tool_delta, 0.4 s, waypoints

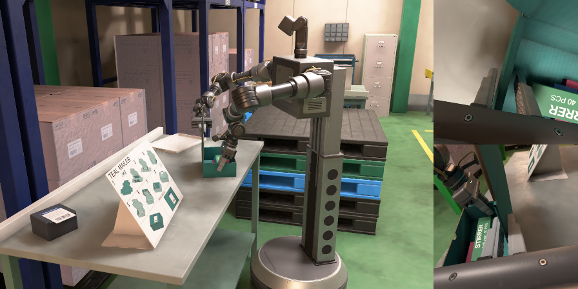R -81 562 2029, 7 31 -95, -100 -3 -8, 8. L 4 687 1836, -41 91 -5, -12 0 99, 26. Base. Camera 1589, 0 30 95, 100 1 0

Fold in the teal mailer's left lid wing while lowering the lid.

R501500500500500500493 L507490437495485481474 B500500500
